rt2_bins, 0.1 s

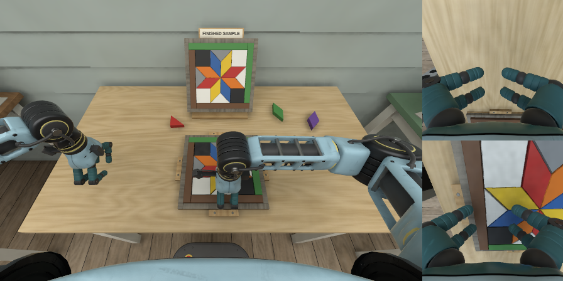R 310 -43 39, 0 0 -100, 100 -1 0, 57, tips 19 -37 120, 19 36 119, -19 36 119, -19 -36 119. L 360 332 76, 0 0 -100, 100 2 0, 24, tips 19 20 109, 19 -20 109, -19 -20 109, -19 20 109. Base. Head 0 55. Camera 125 2 567, 57 0 -82, 0 -100 0

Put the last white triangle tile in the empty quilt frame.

0 131 116 138 128 128 125 118 128 128 128 128 128 128 128 128 128 128 128 128 128 128 128 128 128 128 200 128 128 128 128 128 128 128 128 128 128 128 128 128 128 128 128 128
